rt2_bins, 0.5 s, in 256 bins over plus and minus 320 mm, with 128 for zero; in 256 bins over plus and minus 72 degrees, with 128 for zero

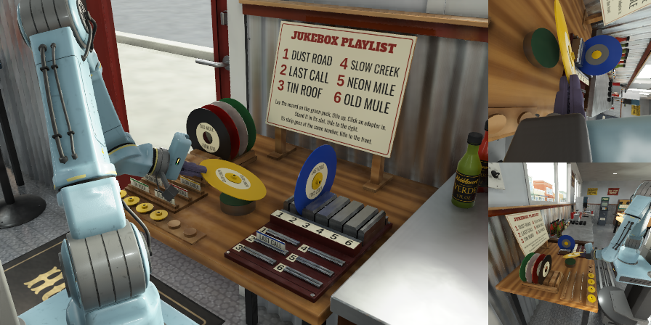R 450 201 125, 80 -45 -40, 29 -30 91, 1. Base. Camera -250 -561 647, 67 60 -44, 65 -76 -3

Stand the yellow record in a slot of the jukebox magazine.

0 126 112 168 167 163 98 254 128 128 128
